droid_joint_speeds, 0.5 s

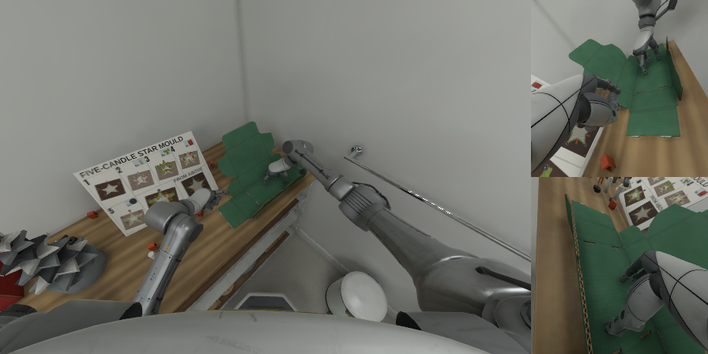R joints 47 14 -39 58 73 -70 -66, 671 -31 18, 1 0 -100, -7 100 0, 53, tips 11 4 134, 16 98 136, 7 47 81, -11 43 72. L joints -10 18 -17 132 13 -67 8, 471 211 107, 19 -13 -97, -93 30 -22, 0, tips 27 -85 102, 31 -119 131, 6 -43 74, -11 -41 64. Torso joints 878. Base. Head 2 51. Camera 124 2 731, 63 2 -77, 3 -100 0

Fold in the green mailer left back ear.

[0.00, 0.00, 0.00, 0.00, 0.00, 0.00, 0.00, 0.47, 0.000, -0.003, 0.000, 0.000, 0.000, 0.000, 0.000, 0.000, 0.000, 0.000, 0.000, 0.000, 0.14, 0.42, 0.12, -0.31, 0.96, 0.32, -0.36, 1.00, 0.000, 0.000, 0.000, 0.000, 0.000, 0.000, 0.000, 0.000, 0.000, 0.000, 0.000, 0.000, 0.000, 0.000, 0.000, 0.000, 0.00, 0.00]
